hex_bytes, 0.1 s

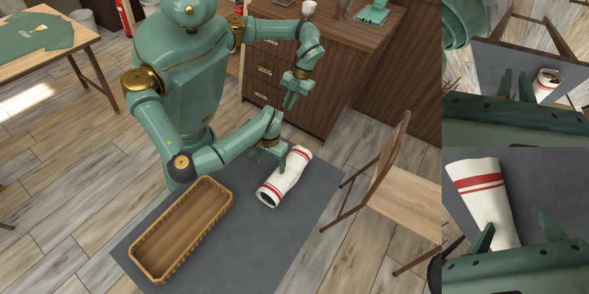R 176 737 478, 16 98 -14, -74 21 64, 82. L 261 664 709, -22 94 -26, 77 0 -64, 15. Base. Camera 1605, 0 80 60, 100 1 0

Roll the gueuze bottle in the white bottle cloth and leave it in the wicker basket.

7FF74E820800800800407800800800800800800DDF800800800
